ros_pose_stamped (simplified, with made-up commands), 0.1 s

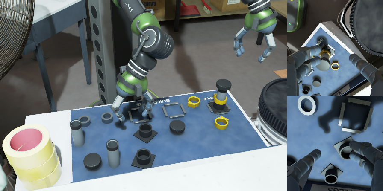R 568 -381 83, -1 -1 -100, 17 99 -1, 52, tips 0 -35 145, 12 34 147, -12 34 147. L 668 17 198, 0 0 -100, 98 22 -1, 52, tips 0 35 146, 12 -34 147, -12 -34 147. Base. Camera 1091 -740 663, -62 47 -63, 60 80 0
right_pose: {position: {x: 0.5677, y: -0.3815, z: 0.0835}, orientation: {x: -0.085, y: -0.996, z: 0.003, w: 0.005}}
right_gripper: {position: 0.0519}
right_thumb: {thumb_x: 0.0000, thumb_y: -0.0348, thumb_z: 0.1454}
right_index: {index_x: 0.0115, index_y: 0.0342, index_z: 0.1468}
right_middle: {middle_x: -0.0115, middle_y: 0.0342, middle_z: 0.1468}
left_pose: {position: {x: 0.6682, y: 0.0169, z: 0.1979}, orientation: {x: -0.625, y: -0.781, z: 0.002, w: 0.001}}
left_gripper: {position: 0.0517}
left_thumb: {thumb_x: 0.0000, thumb_y: 0.0351, thumb_z: 0.1457}
left_index: {index_x: 0.0115, index_y: -0.0337, index_z: 0.1466}
left_middle: {middle_x: -0.0115, middle_y: -0.0337, middle_z: 0.1466}
base: {forward: 0.0000, left: 0.0000, turn_left: 0.000}

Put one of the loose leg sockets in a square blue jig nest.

right_pose: {position: {x: 0.6012, y: -0.3584, z: 0.0769}, orientation: {x: -0.015, y: -1.000, z: 0.002, w: -0.001}}
right_gripper: {position: 0.0523}
right_thumb: {thumb_x: 0.0000, thumb_y: -0.0352, thumb_z: 0.1450}
right_index: {index_x: 0.0115, index_y: 0.0344, index_z: 0.1462}
right_middle: {middle_x: -0.0115, middle_y: 0.0344, middle_z: 0.1462}
left_pose: {position: {x: 0.6732, y: 0.0212, z: 0.1979}, orientation: {x: -0.662, y: -0.750, z: -0.001, w: -0.001}}
left_gripper: {position: 0.0518}
left_thumb: {thumb_x: 0.0000, thumb_y: 0.0353, thumb_z: 0.1458}
left_index: {index_x: 0.0115, index_y: -0.0341, index_z: 0.1466}
left_middle: {middle_x: -0.0115, middle_y: -0.0341, middle_z: 0.1466}
